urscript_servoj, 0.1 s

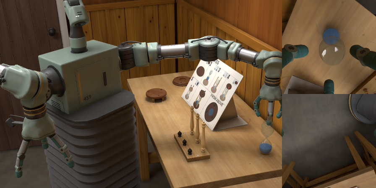R joints -11 129 12 119 -80 84 97, 360 -376 1119, 0 0 -100, 0 100 0, 142, tips 0 -82 147, 71 41 147, -71 41 147. L joints 97 47 -106 46 -111 103 -95, 587 510 973, 0 0 -100, 50 -87 0, 72, tips 0 44 146, 38 -22 147, -38 -22 147. Torso joints 381. Base. Camera 1205 -745 1710, -68 61 -42, 69 72 -6
servoj([-0.1925, 2.2533, 0.2160, 2.0776, -1.4019, 1.4725, 1.6946]) # right
rq_move(0) # right
set_thumb([0.000, -0.082, 0.147]) # right
set_index([0.071, 0.041, 0.147]) # right
set_middle([-0.071, 0.041, 0.147]) # right
servoj([1.6907, 0.8266, -1.8518, 0.7953, -1.9408, 1.7975, -1.6612]) # left
rq_move(126) # left
set_thumb([0.000, 0.044, 0.146]) # left
set_index([0.038, -0.022, 0.147]) # left
set_middle([-0.038, -0.022, 0.147]) # left
set_torso([0.381])
set_base([0.000, 0.000, 0.0000])

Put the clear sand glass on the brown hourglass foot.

servoj([-0.1913, 2.2532, 0.2157, 2.0786, -1.4020, 1.4728, 1.6950]) # right
servoj([1.6166, 0.8167, -1.8239, 0.7899, -1.9224, 1.7239, -1.6200]) # left
rq_move(141) # left
set_thumb([0.000, 0.040, 0.146]) # left
set_index([0.034, -0.020, 0.147]) # left
set_middle([-0.034, -0.020, 0.147]) # left
set_base([0.000, 0.000, -0.0002])
